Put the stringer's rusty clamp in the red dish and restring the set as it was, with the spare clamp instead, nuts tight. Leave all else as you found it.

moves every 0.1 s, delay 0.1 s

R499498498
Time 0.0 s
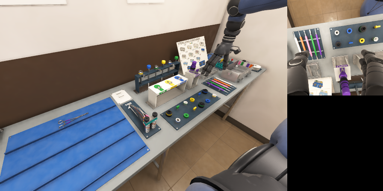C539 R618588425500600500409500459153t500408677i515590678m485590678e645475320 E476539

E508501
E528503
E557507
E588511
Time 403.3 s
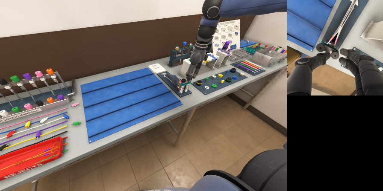C544 R572603397500600500561500579025t500475676i515523678m485523678e651491327 E486544

R499498499500503500500t500504500m500495500
R499499499500503500500t500499500i500496500m500495500
R499499499500502500500t500499500i500496500m500495500
R499498499500502500500i500496500m500495500
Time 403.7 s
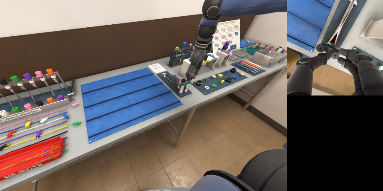C544 R572603397500600500564500577019t500477677i515519678m485518678e651491327 E486544

R499498498500504500500i500496500m500498500
R499499498500509500500i500496501m500500499
R499499498500524500500t500501500i500501500m500498499
R499499498500538500500t500505498i500498498m500495498e503507501
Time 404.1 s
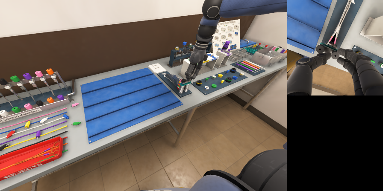C544 R572603397500600500570500572017t500476677i515516678m485516679e651491327 E486544

R499499498500544500500t500509497i500495497m500491497
R499498498500546500500t500511496i500492497m500489496e503507501
R499498499500546500500
R499498498500546500500e503507502
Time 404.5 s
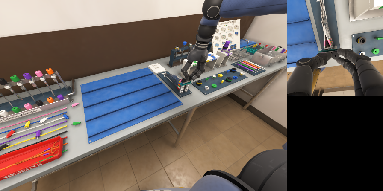C544 R572603397500600500600500507014t500479676i515515677m485515678e652494328 E486544

R499498498500546500500
R499498498500546500500m500491497e503506501
R499498498500546500500
R499498498500545500500e502506501
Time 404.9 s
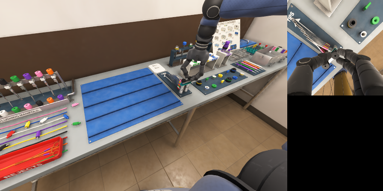C544 R572604397500600500585500447013t500479676i515515677m485514678e653496328 E486544

R499498498500545500500
R499498498500546500500
R499498498500546500500e502506502
R499498498500546500500
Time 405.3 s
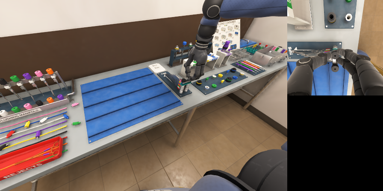C544 R572603397500600500531500405013t500479676i515514677m485513678e654498329 E486544

R498498498500546500500e501505502
R499498499500546500500
R499498499500545500500e502505501
R499498498500545500500
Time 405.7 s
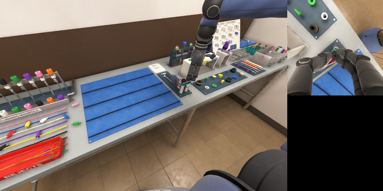C544 R572604397500600500453500412013t500478676i515514677m485513678e654500329 E486544

R499498498500546500500e502505501
R499498498500546500500
R499498498500546500500e502505501
R499498498500546500500
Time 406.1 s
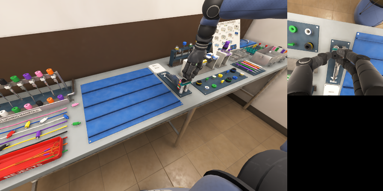C544 R572604397500600500411500455013t500478676i515514677m485513678e655501330 E486544

R499498498500545500500e502506501
R499498498500545501500
R499498498500546501500e502505500
R499498498500546500500
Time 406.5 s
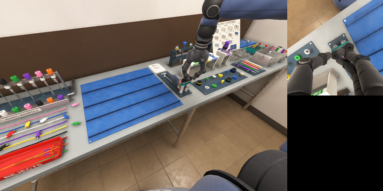C544 R572604397500600500403500524013t500478676i515514677m485513678e656503330 E486544

R498498498500546500500
R498498498500546500500e501505501
R498498498500545500500
R498498498500545500500e502505501
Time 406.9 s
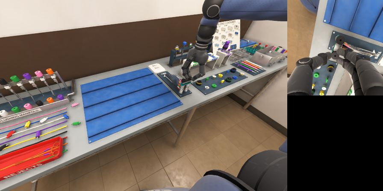C544 R572603397500600500442500581013t500479676i515514677m485514678e655504330 E486544

R499498499500546501500
R498498499500546501500e502505500
R498498498500535500500
R498498498500516500500
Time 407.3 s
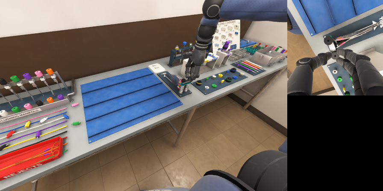C544 R572603397500600500508500600013t500479676i515514677m485514678e656505331 E486544

R498498499500504500500
hold
hold
R499498499500500500500
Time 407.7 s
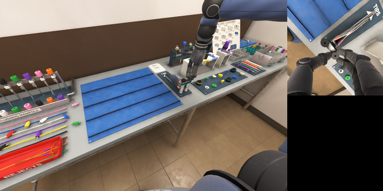C544 R572603397500600500524500597013t500479676i515515677m485514678e656506331 E486544

hold
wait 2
R499498499500498500500t500506498i500496499m500495498e501499499
R498498499500496500500t500501500i500499500m500499500e500495498
R498496499500494500500t500499500i500501500m500501500e499493497
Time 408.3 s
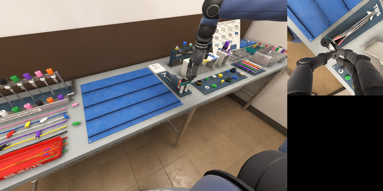C544 R572604397500600500522500598014t500479676i515515678m485514678e656505331 E486544

R498494499500489500500t500498500i500502500m500502500e499492496
R499493499501475500500t500497499i500503499m500503499e499493496
R499492498500460500500t500497499i500503499m500503499e500495497
R499493498500454500500t500498500i500505500m500504500e500497498
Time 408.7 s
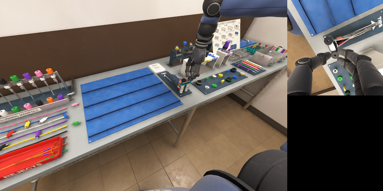C544 R572601397500600500484500599020t500475676i515518677m485518678e655500329 E486544

R499496499500453500500t500500501i500505501m500506501e500498499
R500499499500453500500m500504500e500499500
R500499499500453500500m500503500
R499498499501453499500e500498499
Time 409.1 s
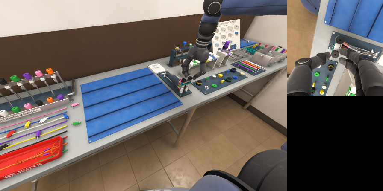C544 R572601397500600500428500570025t500475677i515522678m485523678e654499329 E486544

R499498499501453499500i500501500
R499498499500454500500e499498499
R499498499500454500500
R499498499500453500500e500497499
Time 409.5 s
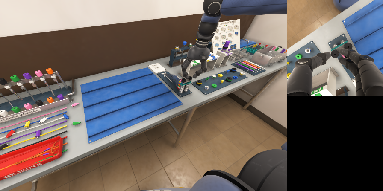C544 R572600397500600500400500505026t500475677i515523678m485523678e654497328 E486544

R499499498500453500500
R499498498501453499500e499497499
R500499498501453499500
R499498499500454500500
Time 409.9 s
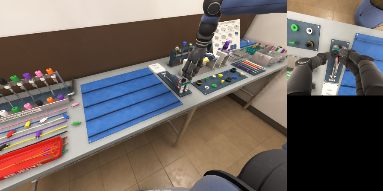C544 R572601397500600500428500430026t500475677i515523678m485523678e653495328 E486544

R499498499500456500500
R499498499500457500500
R499499498500455500500
R499499498500454499500e499498500
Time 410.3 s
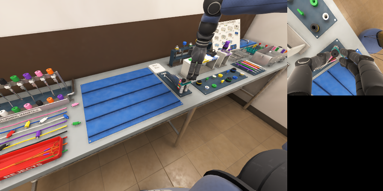C544 R572601397500600500480500402026t500475677i515523678m485523678e653495328 E486544

R500498499501454499500
R499497499501453500500e500497498
R499499499500453500500
R499499499500453500500e498496499
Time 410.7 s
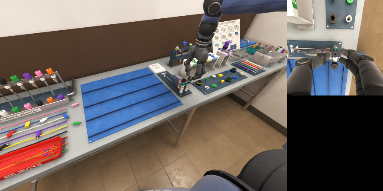C544 R572601397500600500550500413026t500475677i515523678m485523678e653493327 E486544

R499498499500453500500
R499497498500453500500
R500499498500453500500e499497499
R500499499501453500500
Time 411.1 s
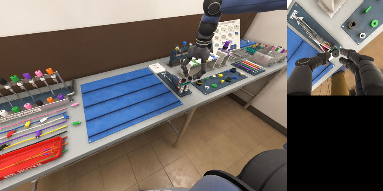C544 R572601397500600500597500477026t500475677i515523678m485523678e651490327 E486544

R499498499501453500500e498496499
R499499499500454499500
R499499499500454500500
R499501499500453500500e499498499
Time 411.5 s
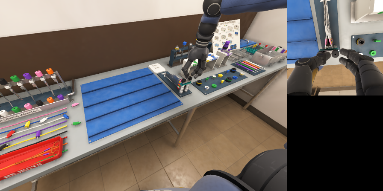C544 R572601397500600500588500547026t500475677i515523678m485523678e650488326 E486544

R499503498501462500500
R499505498500476500500e504509503
R499504499500488500500
hold
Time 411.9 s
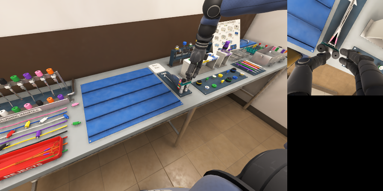C544 R572603397500600500562500578026t500475677i515523678m485523678e650489326 E486544

hold
R499498498500500500500
hold
Rt500505500i500495500m500495500
R500498499500501500500
R501498499500502499500t500505500i500495500m500495500
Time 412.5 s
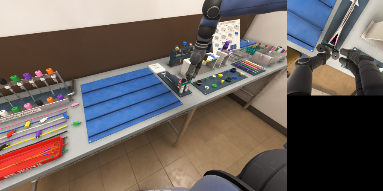C544 R572603397500600500561500579024t500476677i515522678m485523678e650489327 E486544

R500498499500502499500t500500499i500495500m500495500
R500499499500502500500t500500499i500495500m500495500
R500499499501503500500i500495500m500495500
R500498498501503500500i500500499m500495500
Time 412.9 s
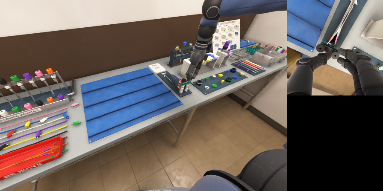C544 R572603397500600500563500577017t500477677i515516678m485517678e650489327 E486544

R499498498500504500500i500499500m500499500
R499499498500510500500t500509497i500494498m500495498
R499499499500526500500t500515495i500488496m500491496
R499498499500541500500t500513495i500490496e502506502
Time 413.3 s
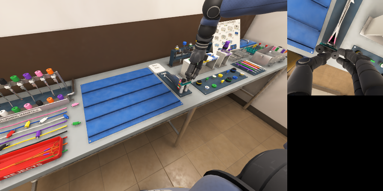C544 R572603397500600500574500567014t500478676i515515678m485514678e651491327 E486544

R499498499500546500500t500513495i500490496m500492496
R499498499500547500500t500515494i500489496m500491496e503507502
R499498499500548500500t500517493i500487495m500489495
R499498499500548500500m500490496e504507501
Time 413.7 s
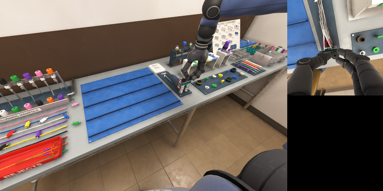C544 R572603397500600500599500512013t500479676i515514678m485513677e652492328 E486544

R500498499501547500500
R500498499501547500500e503507501
R500498499500546500500
R500498499500546500500e502506502
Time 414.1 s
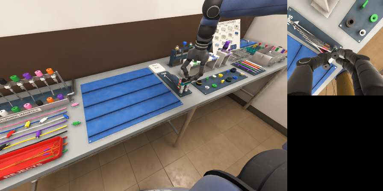C544 R572603397500600500582500442012t500479676i515514678m485513677e653495328 E486544

R500498499500546500500
R500498499500546500500e503506501
R500498499500545500500
R500498498500545500500e504506500
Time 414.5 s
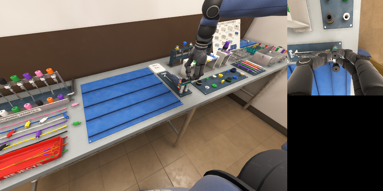C544 R572603397500600500524500403012t500479676i515514678m485513677e653497329 E486544

R500498498501546500500
R500498498501546500500e502506501
R500498498500546500500
R500498498500546500500e502506501
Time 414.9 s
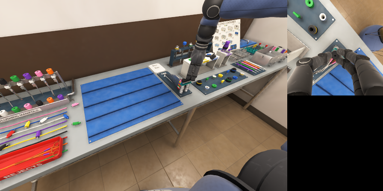C544 R572604397500600501456501410012t500479676i515514678m485513677e654499329 E486544

R500498498500545500500
R500498498500545500500e502505501
R500499498500546500500
R499498498500546500500e502505501
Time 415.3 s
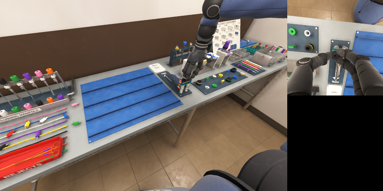C545 R572603397500600500408500460012t500479676i515514678m485513677e655500329 E486544

R499498498500546500500
R499498498500546500500e502505501
R499498498500545500500
R499499498500545500500e503505500
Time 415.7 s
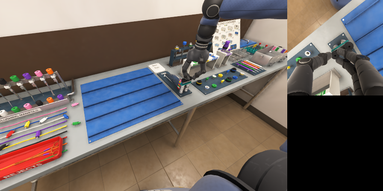C545 R572603397500600500405500530012t500479676i515514678m485513677e655502330 E486544

R499499498500546500500
R499498498500546500500e503505500
R499498498500545500500
R499499498500545500500e502505501
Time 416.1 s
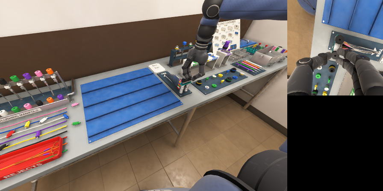C544 R572604397500600500447500585012t500479676i515514678m485513677e655503330 E486544

R499499498500546500500
R499498498500544500500e502505500
R499498499500528500500
hold
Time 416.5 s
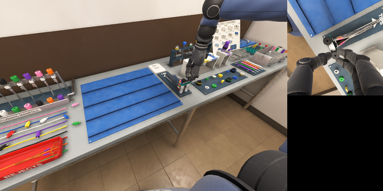C544 R572603397500600500518500598012t500479676i515514678m485513677e656505330 E486544

hold
R499499499500500500500
hold
Rt500513495i500489495m500492496
R499498499500499500500t500505499i500496499m500497499
R499498499500498500500t500499500i500501500m500501500
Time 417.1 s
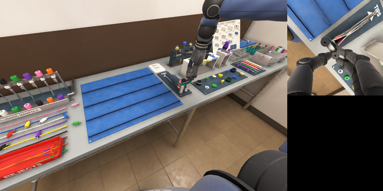C544 R572604397500600500522500598012t500479676i515514678m485513677e656505331 E486544

R499497498500495500500t500498500i500502500m500502500
R499495498500491500500t500497500i500503500m500503500
R499493499500477499500t500496500i500504500m500504500e500497499
R499492499501461499500t500498500e499495499
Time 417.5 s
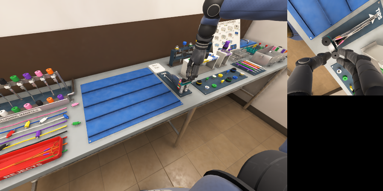C544 R572603397500600500513500599018t500477676i515517678m485516678e656505330 E486544

R498493498500454500500t500501500i500504500m500505500e500496498
R499496498500454500500i500504500m500505500e500498498
R500498499500454500500t500501500m500505500e500499499
R499498499500453500500
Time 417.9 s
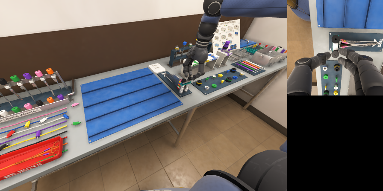C544 R572601397500600500443500582024t500476676i515522678m485521678e655502330 E486544

R499498499500453500500e500500500
R499499499500454499500t500499500
R499498499500454499500e499498500
R499498498500453500500
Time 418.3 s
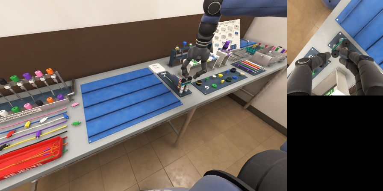C544 R572601397500600500403500524026t500475676i515523678m485523678e655501330 E486544

R500498498500453500500e501498498
R500499499500453500500
R499498499501454500500e499498499
R499499499501454500500
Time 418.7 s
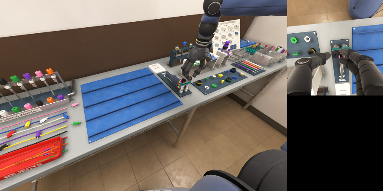C544 R572601397500600500408500461026t500475676i515523678m485524678e655500329 E486544

R499498499500453499500e499498500
R499498499500453499500
R499498499500453500500e499497499
R500499498500453500500
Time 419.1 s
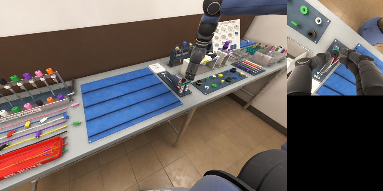C544 R572601397500600500456500410026t500475676i515523678m485524678e654498329 E486544

R499498498501454500500e500497498
R499498499500454500500
R499498499500453500500
R499499499500453500500e500498499
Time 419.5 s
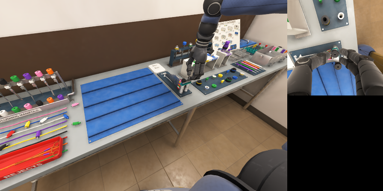C544 R572601397500600500526500404026t500475676i515523678m485524678e653496328 E486544

R500499498500454500500
R499498498501454499500e499496498
R499498499501453500500
R499498499500453500500e499497499
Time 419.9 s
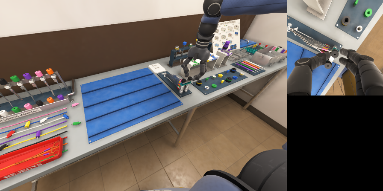C544 R572601397500600500584500445026t500475676i515523678m485524678e653494327 E486544

R499499499500454500500
R499498499500454500500
R500498498500453499500e498496499
R500500498500453499500
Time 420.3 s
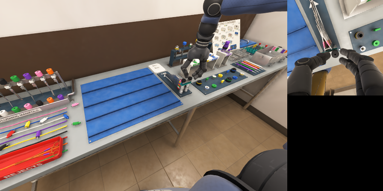C544 R572601397500600500597500523026t500475676i515523678m485524678e651491327 E486544

R498501498500454500500e499497499
R499504499500464500500
R500505499500477500500
R499504499500489500500
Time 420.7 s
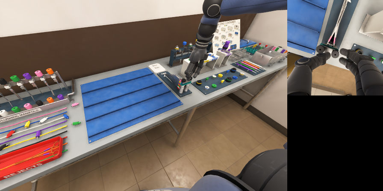C544 R572602397500600500570500572026t500475676i515523678m485524678e651490327 E486544

hold
hold
Rt500501500i500498500m500499500
R499497499501502501500t500505500i500495500m500496500
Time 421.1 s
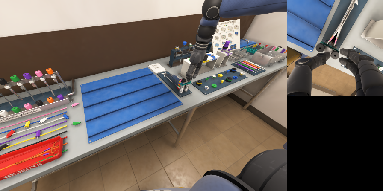C544 R572604397500600500562500578026t500475676i515523678m485524678e651490327 E486544

Ri500495500
R499498498500502500500t500505500i500494500m500496500
R499498499500503500500t500499500i500494500m500495500
R499498499500503500500i500494500
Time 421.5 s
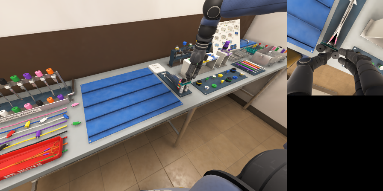C544 R572603397500600500565500576018t500478677i515517678m485519678e651491327 E486544

R500499499500504500500i500494499m500495500
R499499499500509500500i500500499m500495500
R499499498500524500500m500495500e500503502
R499499498500539500500t500505499i500496499m500498499
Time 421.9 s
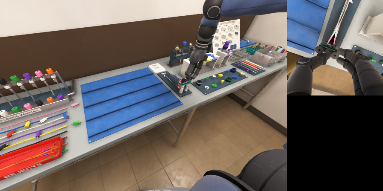C544 R572603397500600500574500567017t500476677i515515678m485515678e652491327 E486544

R499498498500546500500t500510496i500491497m500495497e503507502
R499498498500548500500t500516494i500486496m500489495
R499498499500548500500t500517493i500486494m500487494e502507502
R499498499500547500500m500487495
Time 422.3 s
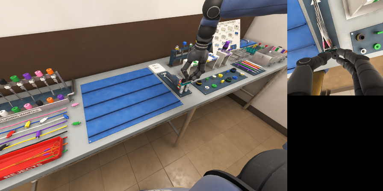C544 R572604397500600500600500503013t500479676i515513678m485514678e652493327 E486544

R499498498500547500500e503507502
R499498498500548501500i500487495
R499498498500548500500e503507501
R499498498500548500500
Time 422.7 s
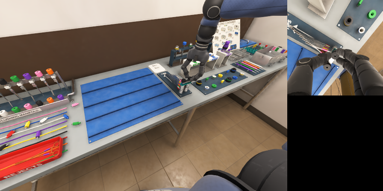C544 R572604397500600500576501435012t500479676i515512677m485514678e653496328 E486544

R498498499500547500500e502506502
R499498499500547501500
R498498498500547500500e502505501
R498498498500547500500
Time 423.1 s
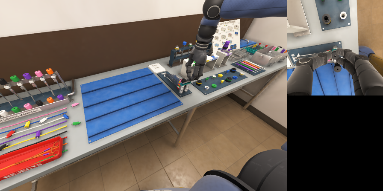C544 R572603397500600500505500400012t500479676i515511677m485514678e654498329 E486544

R497498499500539500500e502504501
R497498499500527501500i500493497m500485494
R497498499500518500500
R499498499500494500500
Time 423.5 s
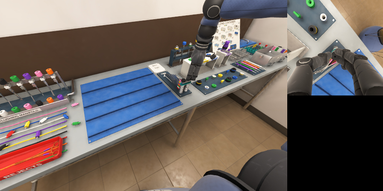C544 R572604397500600500463500407011t500479676i515507676m485516678e654499329 E486544

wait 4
R499498499
hold
hold
hold
